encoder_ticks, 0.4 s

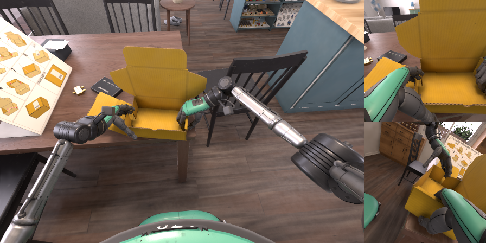R joints 43 23 -46 65 91 -73 -69, 471 -54 768, -20 20 -96, 5 98 19, 5, tips 17 39 123, 21 60 126, 4 58 125, -12 58 121, -29 56 109. L joints -2 25 -9 114 31 -53 37, 471 151 816, 11 -54 -83, -98 -17 -1, 96, tips 15 14 122, 23 -111 121, 4 -109 124, -13 -109 121, -28 -106 101. Torso joints 279. Base. Head -4 50. Camera 113 -5 1323, 57 -5 -82, -7 -100 1
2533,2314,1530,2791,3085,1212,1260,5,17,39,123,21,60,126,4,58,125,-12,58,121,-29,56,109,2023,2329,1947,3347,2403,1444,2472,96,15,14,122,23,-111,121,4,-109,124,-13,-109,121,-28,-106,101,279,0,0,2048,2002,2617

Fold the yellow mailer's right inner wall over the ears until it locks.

2536,2312,1530,2783,3089,1196,1273,1,16,43,122,21,56,124,4,57,125,-12,58,121,-28,55,109,2033,2404,1991,3394,2538,1390,2419,96,15,14,122,20,-111,122,5,-107,125,-13,-109,121,-28,-106,101,280,0,0,2048,2001,2616
